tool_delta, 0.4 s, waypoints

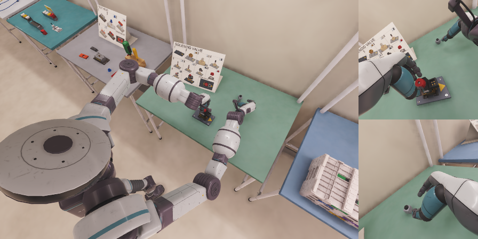R 374 1069 715, -1 58 81, 100 0 1, 28, tips 21 25 153, 22 91 155, 9 54 93. L 79 1022 646, 1 100 -2, -44 -1 -90, 31, tips 21 -32 153, 34 -85 155, 9 -83 155. Base. Camera 1996, -8 87 48, 100 9 0

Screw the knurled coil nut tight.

R499500500500500500501t500500500i499500500m500500500 L501500501501498485495t500500500i500509500m499503500 B499500500
